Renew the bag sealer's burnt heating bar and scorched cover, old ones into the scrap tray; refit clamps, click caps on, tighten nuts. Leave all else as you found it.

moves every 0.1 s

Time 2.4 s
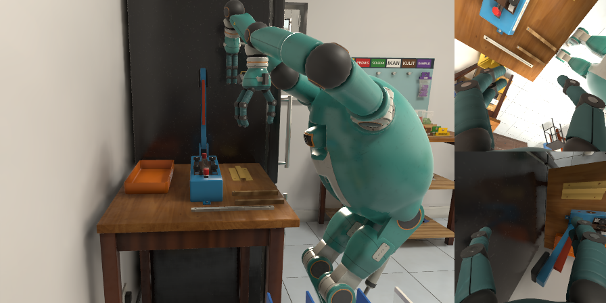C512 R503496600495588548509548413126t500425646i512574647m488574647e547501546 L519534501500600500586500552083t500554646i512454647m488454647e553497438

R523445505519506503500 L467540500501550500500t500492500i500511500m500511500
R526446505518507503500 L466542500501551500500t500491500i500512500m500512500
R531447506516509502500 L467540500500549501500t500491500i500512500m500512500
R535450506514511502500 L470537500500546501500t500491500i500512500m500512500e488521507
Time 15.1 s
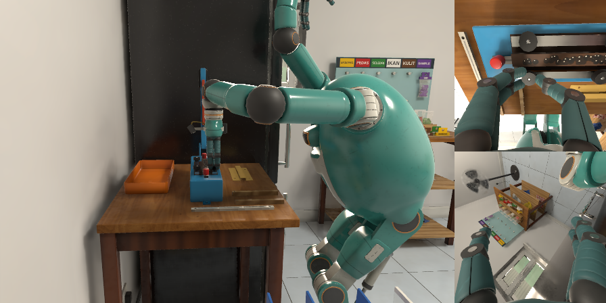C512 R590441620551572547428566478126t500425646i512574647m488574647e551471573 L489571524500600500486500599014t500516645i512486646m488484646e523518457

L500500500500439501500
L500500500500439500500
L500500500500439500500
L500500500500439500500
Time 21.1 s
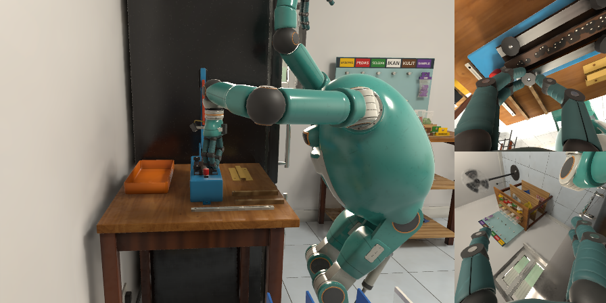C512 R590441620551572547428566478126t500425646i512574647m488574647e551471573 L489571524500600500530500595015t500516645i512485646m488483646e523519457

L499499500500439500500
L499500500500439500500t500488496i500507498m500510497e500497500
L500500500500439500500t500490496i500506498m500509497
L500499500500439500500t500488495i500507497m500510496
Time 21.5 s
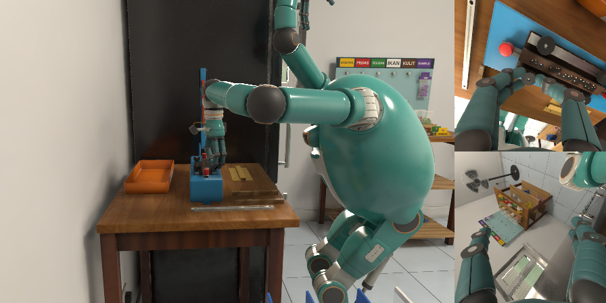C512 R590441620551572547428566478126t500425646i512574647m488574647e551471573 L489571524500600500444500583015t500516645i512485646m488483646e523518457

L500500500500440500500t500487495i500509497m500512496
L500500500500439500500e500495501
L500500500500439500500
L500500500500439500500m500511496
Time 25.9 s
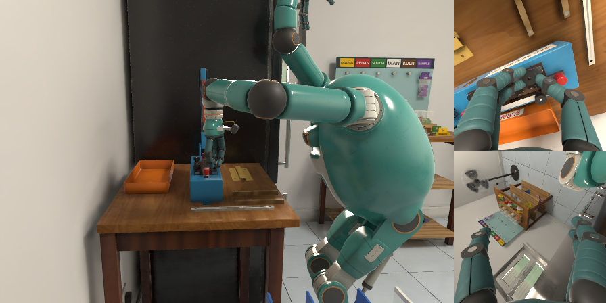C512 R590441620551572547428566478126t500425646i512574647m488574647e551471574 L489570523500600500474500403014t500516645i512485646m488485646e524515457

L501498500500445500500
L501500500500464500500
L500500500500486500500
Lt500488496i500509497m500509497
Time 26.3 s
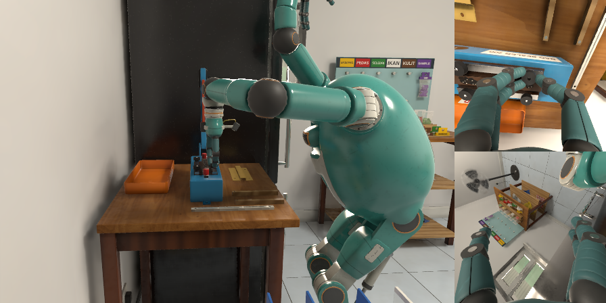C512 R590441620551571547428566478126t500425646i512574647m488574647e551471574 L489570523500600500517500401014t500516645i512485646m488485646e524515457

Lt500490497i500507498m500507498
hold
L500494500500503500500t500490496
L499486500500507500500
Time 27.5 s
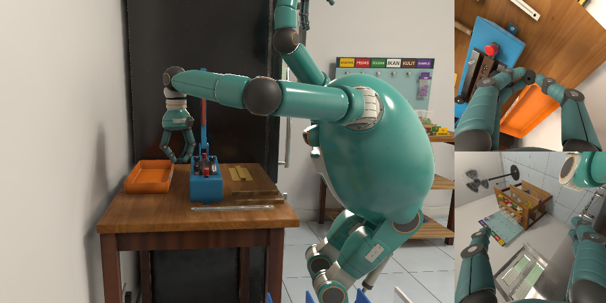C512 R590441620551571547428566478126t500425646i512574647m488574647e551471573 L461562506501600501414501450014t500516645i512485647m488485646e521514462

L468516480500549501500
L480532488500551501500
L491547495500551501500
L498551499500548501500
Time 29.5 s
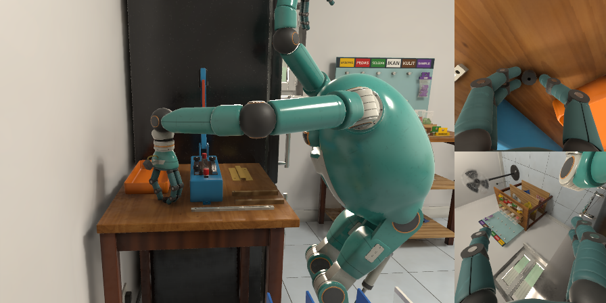C512 R590441620551571547428566478126t500425646i512574647m488574647e551471573 L453592501500600500416500555030t500524645i512477647m488477647e519528465

L500490500500516500500i500501500
L500479500500533500500
L500470500500545500500
L500467500500551500500
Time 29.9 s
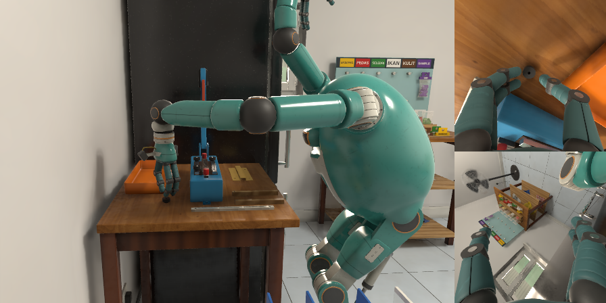C512 R590441620551571547428566478126t500425646i512574647m488574647e551471573 L453584501500600500446500584029t500524645i512478647m488477647e519525465

L499466500500553500500
L500466500500554499500
L502468502500554499500
L504472504500554500500
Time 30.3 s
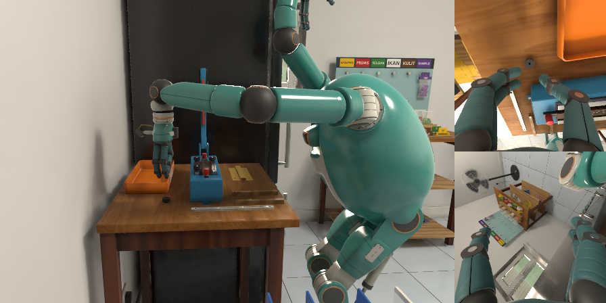C512 R590441620551571547428566478126t500425646i512574647m488574647e551471573 L454571501500600500512500599029t500524645i512478647m488477647e519518465

L510479509500555500500
L515486514500555499500
L520494519500554499500
L523499522500554500500
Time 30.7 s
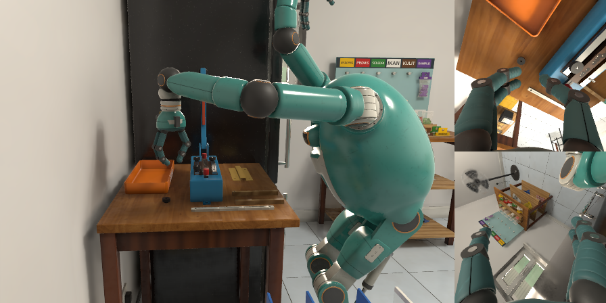C512 R590441620551571547428566478126t500425646i512574647m488574647e551471573 L458563506500600500580500560029t500524645i512478647m488477647e520516464

L525501523500554500500e502498496
L525500523500553499500e502497497
L524500522500551499500
L522501519500546499500
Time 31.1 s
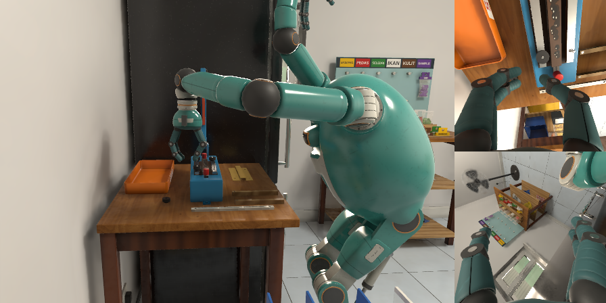C512 R590441620551571547428566478126t500425646i512574647m488574647e551471573 L470563517499600499597500476029t500524645i512478647m488477647e520515462

L516499515501535499500
L511501509501523499500
L506501505500512499500
L502500502500505500500
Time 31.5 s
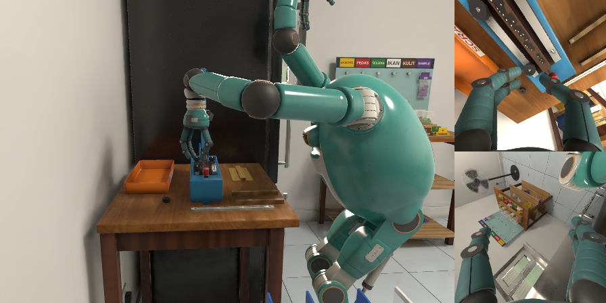C512 R590441620551572547428566478126t500425646i512574647m488574647e551471574 L476563522500600500581500441029t500524645i512478647m488477647e520516463

hold
hold
L500500500500500500500
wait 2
L500510500500509500500
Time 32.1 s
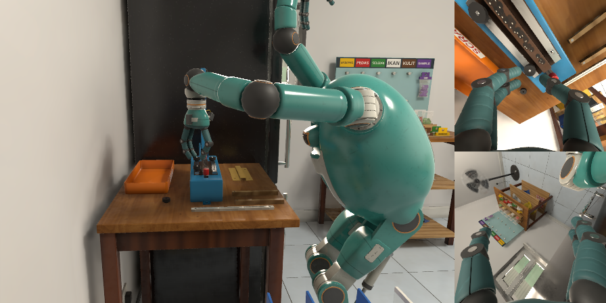C512 R590441620551571547428566478126t500425646i512574647m488574647e551471573 L476563522500600500580500440029t500524645i512478647m488477647e520516463

L500519500500516500500t500496500i500505500m500504500
L500520500500512499500t500495500m500505500
L500515500500505499500i500505500m500505500
L501508500500502500500t500495500i500505500m500505500
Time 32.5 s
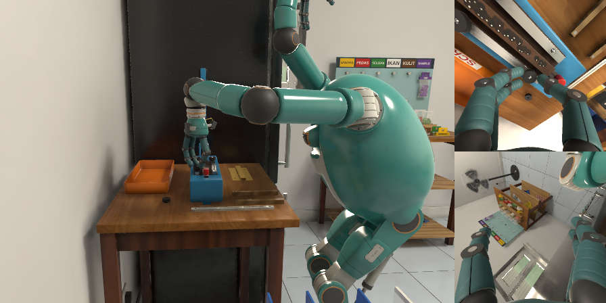C512 R590441620551571547428566478126t500425646i512574647m488574647e551471573 L476571522501600500569500428021t500520645i512482647m488481647e520519462

Lt500499500i500501500m500502500
Lt500494498i500505498m500504499
Lt500486494i500511495m500510496
Lt500478489i500517492m500517493
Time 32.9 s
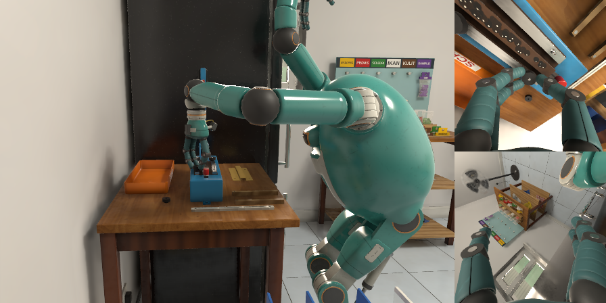C512 R590441620551571547428566478126t500425646i512574647m488574647e551471573 L476571522500600500569500427017t500517645i512484646m488484646e520520462

hold
L499500500500495500500t500479490i500516494m500516494
L500499501500475500500
L500499501500453501500
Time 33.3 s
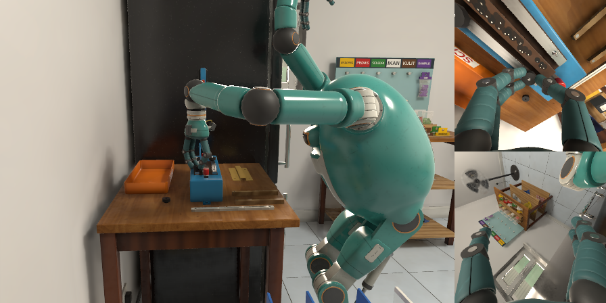C512 R590441620551571547428566478126t500425646i512574647m488574647e551471573 L476571522500600500574500432014t500516644i512486645m488485646e520520462

L500499501500442501500
L500499501500439500500e500496501
L499499501500439500500
L499500501500439500500
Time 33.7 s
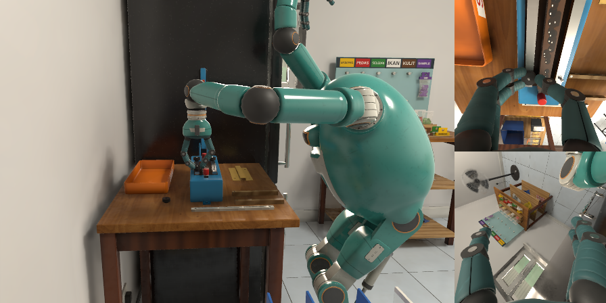C512 R590441620551572547428566478126t500425646i512574647m488574647e551471573 L476571522500600500598500521014t500516644i512486646m488485646e520519462

L500500500500439500500
L500499500499439500500
L500500500499440500500
L500500500500439500500e500496500
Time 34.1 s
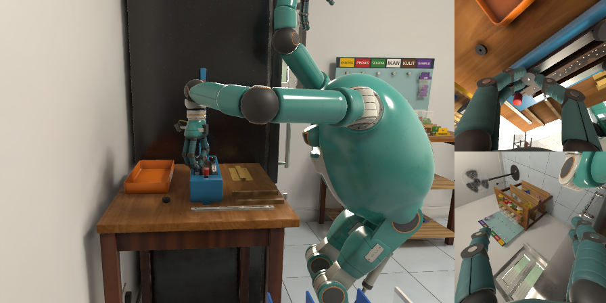C512 R590441620551571547428566478126t500425646i512574647m488574647e551471573 L476571522500600500544500590013t500516644i512486646m488485646e520519463

L500499500500439500500
L500499500500439500500
L500500500500439500500
L500500499500439500500
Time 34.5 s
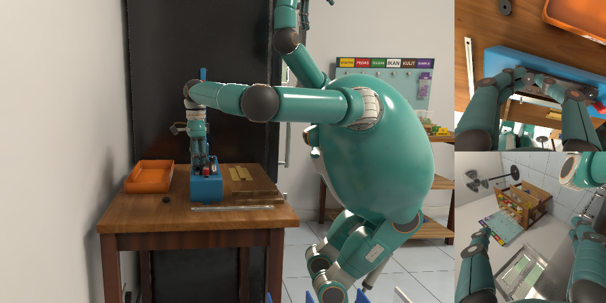C512 R590441620551571547428566478126t500425646i512574647m488574647e551471573 L475571522500600500457500590013t500516644i512486646m488485646e520518463

L501499499499439500500
L501499500499440500500
L501500500500439500500e501495499
L501499500500439500500
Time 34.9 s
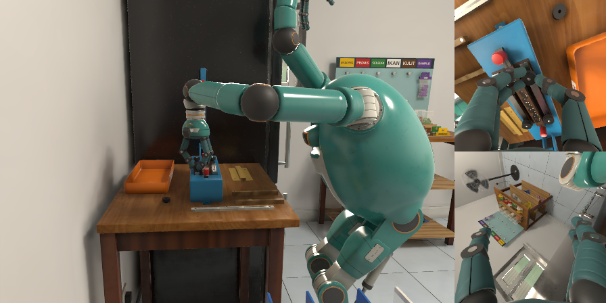C512 R590441620551571547428566478126t500425646i512574647m488574647e551471573 L475571522500600500403500522013t500516644i512486646m488485646e520517463

L501499500500440500500
L501499500500440501500
L501499500500439501500
L501499501500439500500
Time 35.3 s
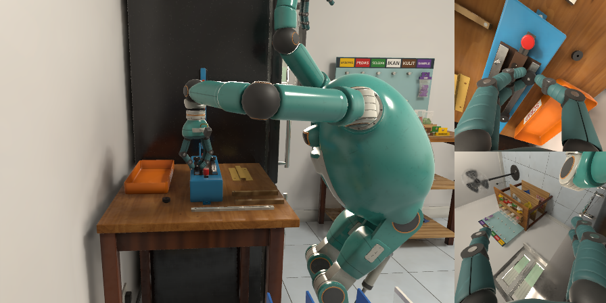C512 R590441620551571547428566478126t500425646i512574647m488574647e551471573 L475571521500600500422500438013t500516644i512486646m488485646e520516462

L501500501500439500500
L501500501499439500500t500485493i500512495m500512495e500495501
L501499501499439500500t500495498i500504499m500504499
L501499501500444500500t500501500i500499500m500499500
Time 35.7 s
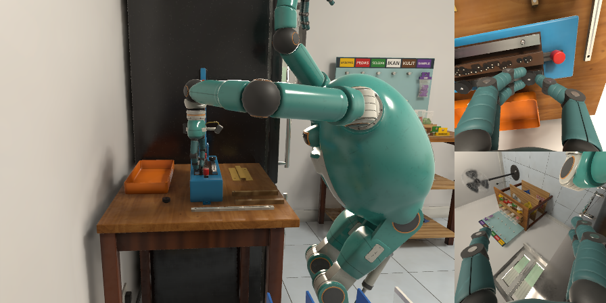C512 R590441620551571547428566478126t500425646i512574647m488574647e551471573 L476571522500600500500500400014t500517644i512486646m488485646e520515462

L500500500500464501500t500502500i500498500m500498500
L500500500t500502500i500496500m500496500
L500500500500498500500t500502500
Li500497500m500497500
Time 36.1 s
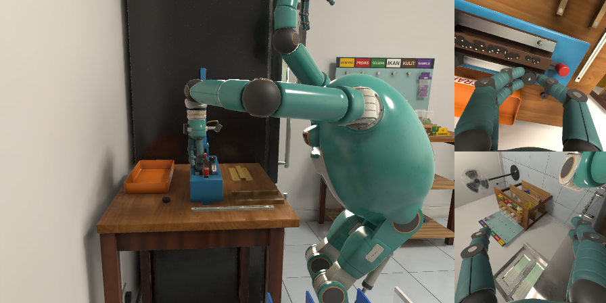C512 R590441620551572547428566478126t500425646i512574647m488574647e551471573 L476571522500600500531500405021t500520645i512482646m488482646e521515462

L500500500500504500500
L500500500500525500500t500501500i500497500m500498500
L499500500500548500500t500502500
L499500500500558499500m500498500
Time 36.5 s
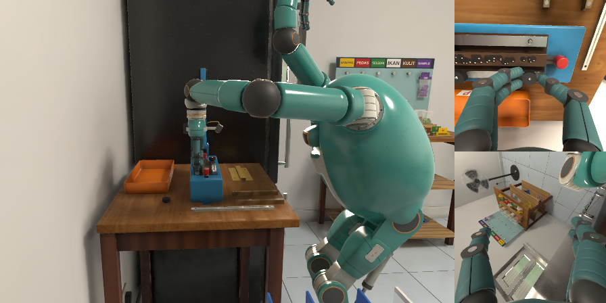C512 R590441620551572547428566478126t500425646i512574647m488574647e551471573 L475571522500600500496500400024t500521645i512480646m488479646e521515462

L499500500500560499500
L499501500500561500500t500501501
L499500500501561500500i500499501e500499500
L500500501500561500500
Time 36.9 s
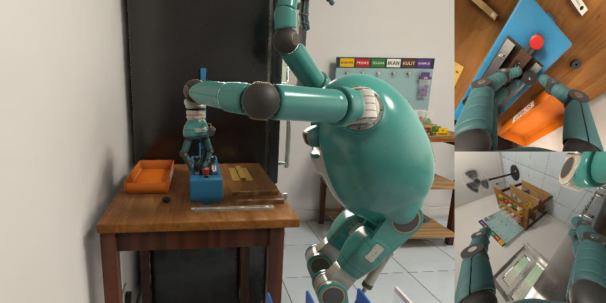C512 R590441620551571547428566478126t500425646i512574647m488574647e551471573 L475571522500600500420500441027t500523645i512479646m488478646e520516462

L500499501500560500500
L500500501500561499500
L499500500500561500500
L500501501500560500500
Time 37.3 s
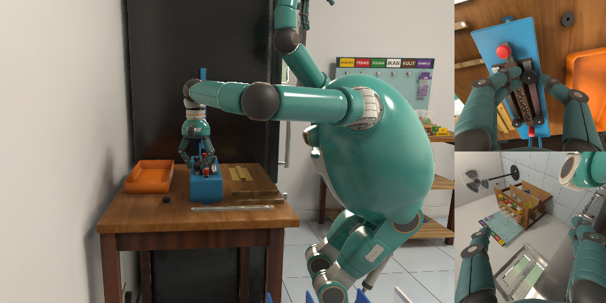C512 R590441620551571547428566478126t500425646i512574647m488574647e551471573 L475571522500600500403500526028t500523646i512478647m488478646e520517463

L501500501500560500500
L501500501501561499500
L501500500501561499500
L501500500500561500500e500499500
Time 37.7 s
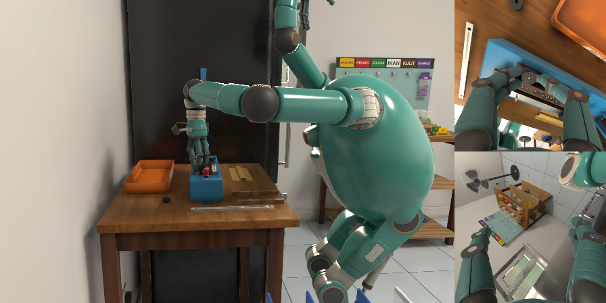C512 R590441620551572547428566478126t500425646i512574647m488574647e551471573 L475571522501600500460500591028t500523646i512478647m488478646e520519463

L501500500500561500500
L501500500500561500500
L501501500500561500500
L500500500501561500500
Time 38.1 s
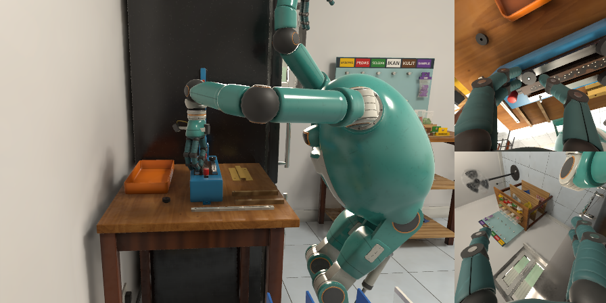C512 R590441620551572547428566478126t500425646i512574647m488574647e551471573 L476571522500600500547500588028t500523646i512478647m488478646e520519462

L500499499500561499500
L500500499500560500500
L500500500500560500500e500498500
L500500499500561499500
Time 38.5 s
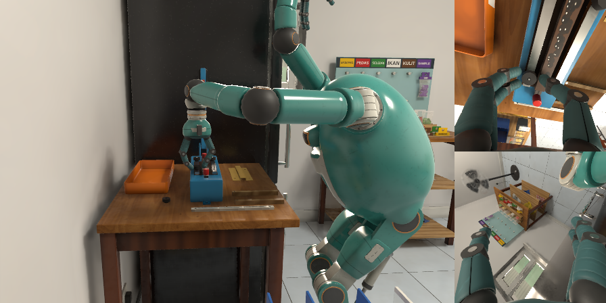C512 R590441620551571547428566478126t500425646i512574647m488574647e551471573 L476571522500600500598500519028t500523646i512478647m488478646e520519462

L500500499500561499500t500495500i500505500m500503501
L500500499501561500500i500506500m500504501
L500500499501556500500t500494500i500506500
L500500499500536500500t500496500i500505500m500506500
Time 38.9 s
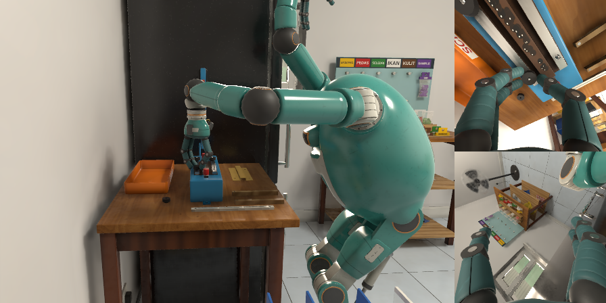C512 R590441620551571547428566478126t500425646i512574647m488574647e551471573 L476571522500600500577500437020t500518646i512483647m488481647e520520462

Lt500496499i500503499m500503499
Lt500492497i500507498m500506498
L500500500500500500500t500487495i500510496m500509496
Lt500488495
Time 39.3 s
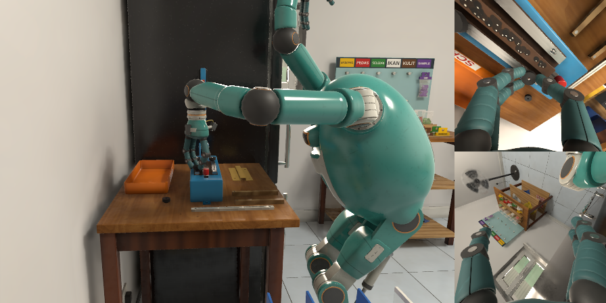C512 R590441620551571547428566478126t500425646i512574647m488574647e551471573 L476571522500600500569500428015t500516645i512485647m488483647e520520462

L500500501500496500500t500488495m500509497
L500499501500475500500t500488495i500509496
L500499501500453500500t500487494i500510496m500509497
L500499501500442500500e499496502
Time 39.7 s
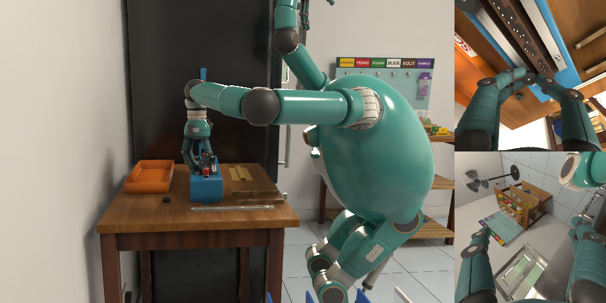C512 R590441620551571547428566478126t500425646i512574647m488574647e551471573 L476571522500600500590500456014t500516645i512486646m488484646e520520462

L500499501500440500500t500486494m500510496
L499499501500439501500
L499499501500438501500
L499499500500439500500
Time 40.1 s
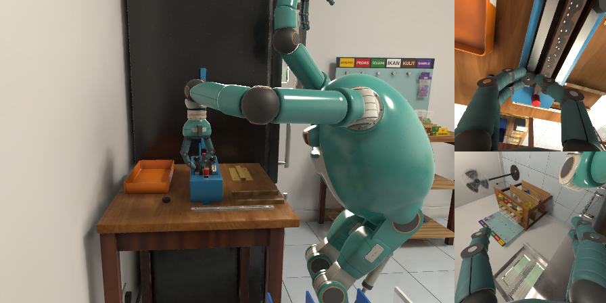C512 R590441620551571547428566478126t500425646i512574647m488574647e551471573 L476571522500600500590500543014t500516645i512486646m488484646e520519462

L499499500500439500500
L500499500499439500500e500495501
L500499500499439500500
L499499500500439500500
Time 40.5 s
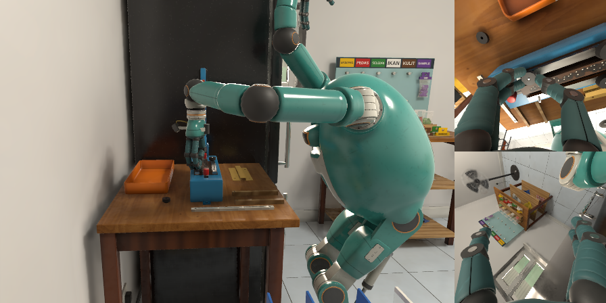C512 R590441620551571547428566478126t500425646i512574647m488574647e551471573 L475571522500600500522500598014t500516645i512485646m488484646e520518463

L500499500500440500500
L500499499500439500500
L500499499499439500500
L500499499499439500500
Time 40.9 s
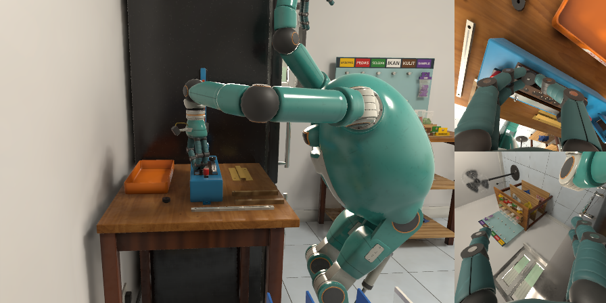C512 R590441620551571547428566478126t500425646i512574647m488574647e551471573 L475571522500600500438500578014t500516645i512485646m488484646e520518463

L501499499499439500500e500495500
L501499499500439501500
L501499500500440501500
L501499500500440500500
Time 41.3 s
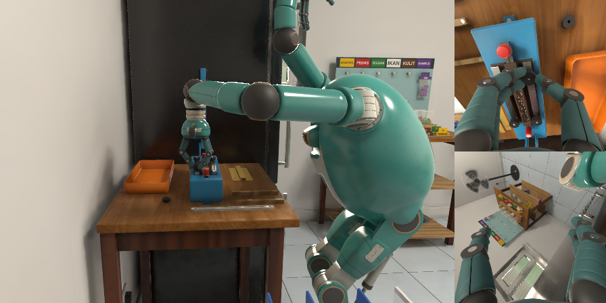C512 R590441620551572547428566478126t500425646i512574647m488574647e551471574 L475571522500600500400500500014t500516645i512486646m488484646e520517462

L501499500500439500500
L501499500500439500500
L501499500500439500500e501496499
L501499500500439500500
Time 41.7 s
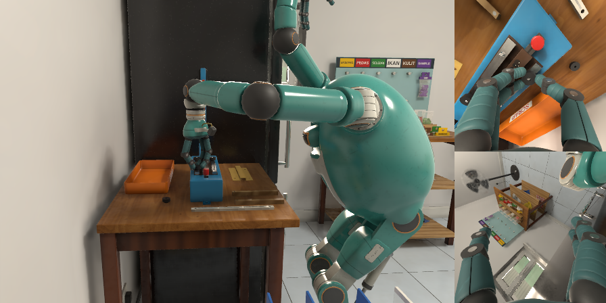C512 R590441620551571547428566478126t500425646i512574647m488574647e551471574 L475571521500600500438500421014t500516645i512485646m488484646e520516462

L501499501500440500500t500490496i500508497m500507498
L501499501500440500500t500496499i500503499m500502499
L501499501500443500500t500501500i500499500m500499500
L501500501500464500500t500502500i500498500m500498500
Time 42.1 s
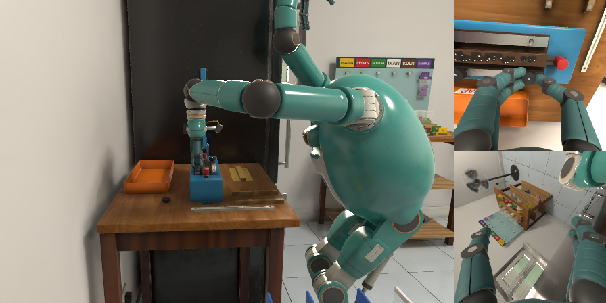C512 R590441620551571547428566478126t500425646i512574647m488574647e551471573 L476571522500600500521500402016t500517646i512485646m488483646e521516462

L500500500500486500500t500503500i500496500m500497500
L500500500t500503500i500495500m500496500
Lt500504499i500494500m500496500
L500500500500502500500t500503500i500496500
